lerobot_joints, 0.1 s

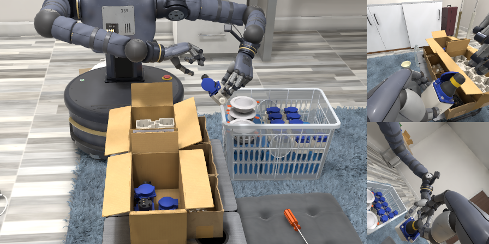R joints 98 1 -104 76 4 30 74, 453 270 559, 2 66 -75, -40 69 60, 30, tips 15 24 124, 24 69 125, 6 69 125, -10 40 66, -22 39 60. L joints -36 76 39 115 97 -50 24, 460 373 481, 7 -55 -83, -100 -6 -5, 46, tips 17 -17 124, 24 -78 125, 7 -78 125, -10 -43 56, -22 -42 51. Torso joints 154. Camera 1984 111 1254, -86 7 -51, 7 100 1
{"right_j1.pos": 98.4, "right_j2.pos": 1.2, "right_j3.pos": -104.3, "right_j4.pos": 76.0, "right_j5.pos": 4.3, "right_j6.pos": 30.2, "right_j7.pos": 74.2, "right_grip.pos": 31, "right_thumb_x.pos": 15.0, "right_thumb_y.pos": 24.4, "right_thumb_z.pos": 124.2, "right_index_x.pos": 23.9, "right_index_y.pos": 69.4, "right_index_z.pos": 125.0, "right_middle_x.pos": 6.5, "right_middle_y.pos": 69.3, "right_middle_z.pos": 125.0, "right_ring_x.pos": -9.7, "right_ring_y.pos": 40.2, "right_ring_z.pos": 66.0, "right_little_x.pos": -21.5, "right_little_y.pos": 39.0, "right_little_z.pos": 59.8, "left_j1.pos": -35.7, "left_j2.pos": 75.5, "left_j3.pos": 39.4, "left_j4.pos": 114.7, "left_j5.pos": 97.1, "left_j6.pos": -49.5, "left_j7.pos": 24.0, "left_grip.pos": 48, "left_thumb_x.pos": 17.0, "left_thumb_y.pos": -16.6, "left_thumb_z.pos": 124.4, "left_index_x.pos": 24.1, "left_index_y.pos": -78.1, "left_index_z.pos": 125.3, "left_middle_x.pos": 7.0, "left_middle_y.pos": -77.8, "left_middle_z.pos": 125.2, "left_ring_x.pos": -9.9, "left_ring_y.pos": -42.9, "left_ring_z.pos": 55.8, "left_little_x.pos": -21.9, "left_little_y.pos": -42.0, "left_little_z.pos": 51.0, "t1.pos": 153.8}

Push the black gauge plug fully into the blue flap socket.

{"right_j1.pos": 100.8, "right_j2.pos": 5.1, "right_j3.pos": -104.1, "right_j4.pos": 80.0, "right_j5.pos": 4.6, "right_j6.pos": 30.7, "right_j7.pos": 75.3, "right_grip.pos": 31, "right_thumb_x.pos": 15.4, "right_thumb_y.pos": 24.1, "right_thumb_z.pos": 123.6, "right_index_x.pos": 23.8, "right_index_y.pos": 69.2, "right_index_z.pos": 125.0, "right_middle_x.pos": 6.5, "right_middle_y.pos": 69.2, "right_middle_z.pos": 125.0, "right_ring_x.pos": -9.7, "right_ring_y.pos": 40.2, "right_ring_z.pos": 66.0, "right_little_x.pos": -20.6, "right_little_y.pos": 39.0, "right_little_z.pos": 59.1, "left_j1.pos": -31.8, "left_j2.pos": 79.6, "left_j3.pos": 27.6, "left_j4.pos": 107.2, "left_j5.pos": 110.6, "left_j6.pos": -41.0, "left_j7.pos": 13.9, "left_grip.pos": 33, "left_thumb_x.pos": 22.4, "left_thumb_y.pos": -66.6, "left_thumb_z.pos": 103.3, "left_index_x.pos": 21.8, "left_index_y.pos": -55.0, "left_index_z.pos": 120.2, "left_middle_x.pos": 5.3, "left_middle_y.pos": -51.7, "left_middle_z.pos": 116.0, "left_ring_x.pos": -10.0, "left_ring_y.pos": -43.2, "left_ring_z.pos": 55.6, "left_little_x.pos": -21.6, "left_little_y.pos": -42.0, "left_little_z.pos": 51.1, "t1.pos": 153.8}
